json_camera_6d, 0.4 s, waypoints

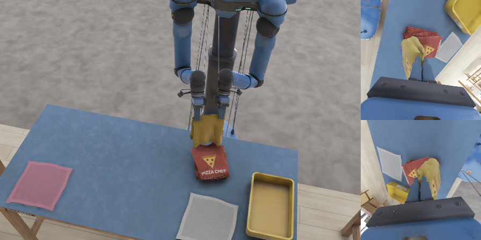R 87 -11 1849, 0 90 43, -10 -42 90, 8. L 214 -20 1859, -7 91 42, 11 42 -90, 7. Base. Camera 1691, 1 -64 -77
{"right": {"position": [0.087, -0.011, 1.849], "rotation": [-0.995, 0.044, -0.094, -0.103, -0.425, 0.899], "gripper": 0.008}, "left": {"position": [0.214, -0.020, 1.859], "rotation": [0.992, 0.016, 0.127, 0.109, 0.424, -0.899], "gripper": 0.007}, "base": [0.000, 0.000, 0.000]}

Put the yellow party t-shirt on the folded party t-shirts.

{"right": {"position": [0.102, 0.140, 1.830], "rotation": [-0.995, 0.074, -0.065, -0.098, -0.681, 0.726], "gripper": 0.005}, "left": {"position": [0.231, 0.131, 1.839], "rotation": [0.993, -0.026, 0.114, 0.101, 0.678, -0.729], "gripper": 0.005}, "base": [0.000, 0.000, 0.000]}
